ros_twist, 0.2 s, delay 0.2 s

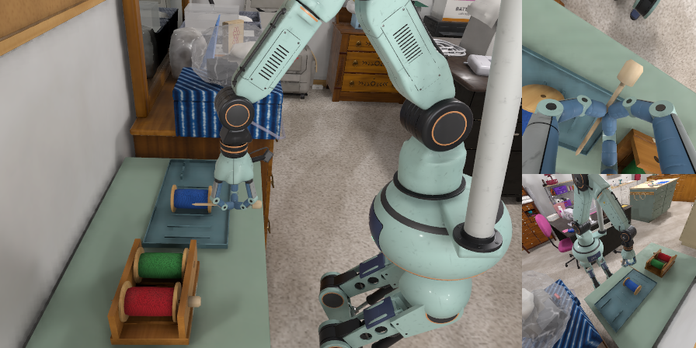R 399 131 88, -1 -1 -100, -17 99 -1, 3, tips 0 -13 132, 7 4 133, -7 4 133. Camera 259 894 659, 9 -85 -52, -99 -13 5

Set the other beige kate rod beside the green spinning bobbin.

twist: {linear: {x: -0.115, y: 0.212, z: -0.002}, angular: {x: 0.00, y: 0.00, z: 0.00}}
gripper: {position: 0.000}
thumb: {thumb_x: 0.000, thumb_y: 0.000, thumb_z: 0.000}
index: {index_x: 0.000, index_y: 0.000, index_z: 0.000}
middle: {middle_x: 0.000, middle_y: 0.000, middle_z: 0.000}
